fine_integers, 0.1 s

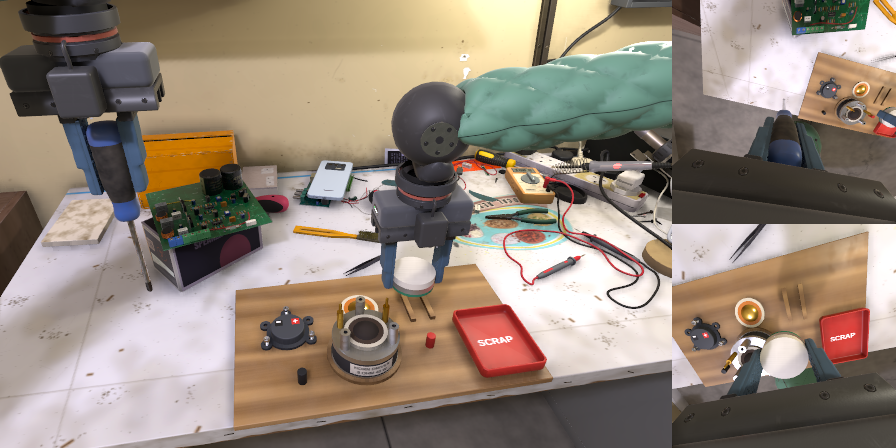R 680 -261 873, 0 1 -100, -36 -93 -1, 57. L 785 44 1051, 0 1 -100, -36 -93 -1, 29. Camera 342 65 1261, 71 -43 -56, -52 -86 1
68021,-26104,87323,-30817,5806,9,5700,78473,4370,105148,-30824,5716,50,2884

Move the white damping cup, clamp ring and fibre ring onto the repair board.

68209,-31373,87058,-30868,5809,2,4811,78460,4405,105169,-30829,5723,49,0
